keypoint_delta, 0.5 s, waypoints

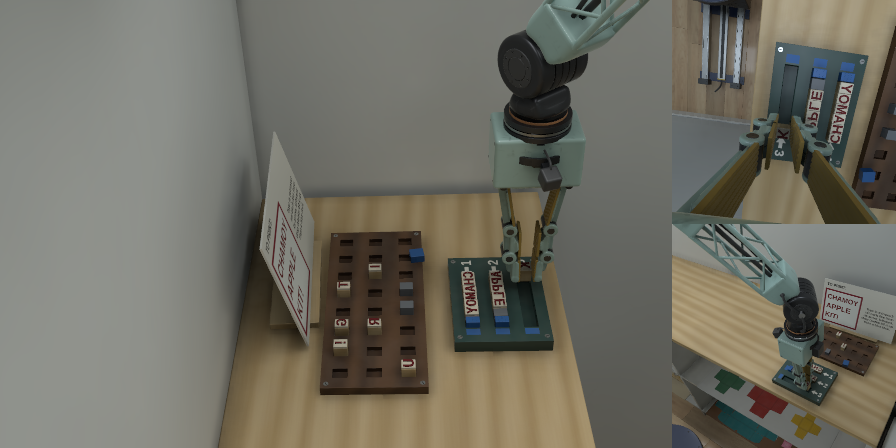R 229 905 1079, 0 100 -1, -100 0 4, 19. Base. Camera 1850, -4 60 80, 100 6 0

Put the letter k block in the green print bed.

R500510501492499503507499502 B500500500
